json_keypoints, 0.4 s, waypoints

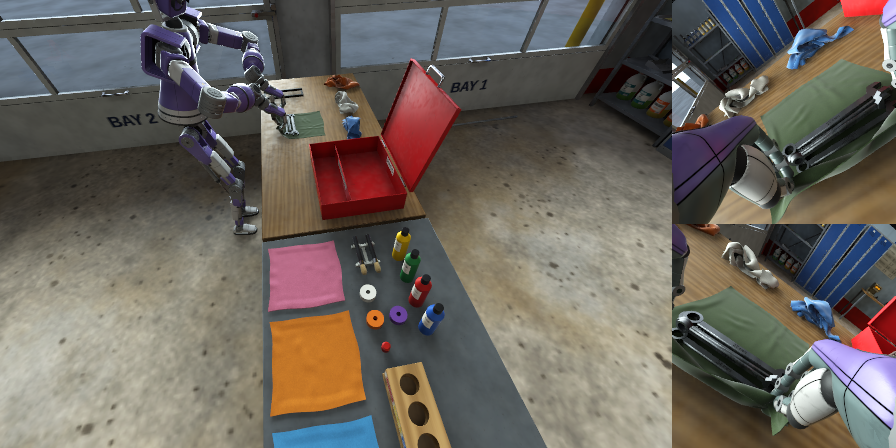R 428 -158 919, -1 0 -100, 100 6 -1, 0, tips 19 50 120, 26 59 126, 4 47 122, -12 48 122. L 417 33 917, -1 0 -100, -100 -5 1, 0, tips 16 -44 122, 20 -57 125, 4 -54 123, -13 -53 122. Base. Camera 578 -1569 1734, 6 64 -76, 99 -12 -2
{"right": {"points": [428.2, -157.1, 1038.9, 417.6, -158.1, 919.0, 437.6, -156.9, 918.9], "thumb": [19.0, 49.5, 120.4], "index": [25.6, 58.5, 126.5], "middle": [4.2, 47.0, 122.1], "ring": [-12.3, 48.3, 121.8]}, "left": {"points": [418.7, 32.9, 1036.7, 407.2, 32.8, 916.9, 427.2, 33.9, 916.6], "thumb": [15.7, -44.1, 122.0], "index": [20.5, -57.2, 124.6], "middle": [4.1, -53.9, 123.2], "ring": [-12.7, -53.3, 121.9]}, "base": [0.0, 0.0, 0.000]}

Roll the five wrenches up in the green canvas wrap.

{"right": {"points": [444.9, -156.5, 1040.8, 427.0, -157.2, 921.7, 446.9, -156.0, 920.4], "thumb": [18.8, 71.0, 107.7], "index": [19.1, 35.1, 115.9], "middle": [4.9, 44.8, 120.3]}, "left": {"points": [435.1, 34.3, 1040.0, 416.5, 33.8, 921.1, 436.4, 34.9, 919.6], "thumb": [17.0, -57.8, 115.8], "index": [20.0, -46.2, 120.5], "middle": [4.2, -53.1, 123.1]}, "base": [0.0, 0.0, 0.001]}
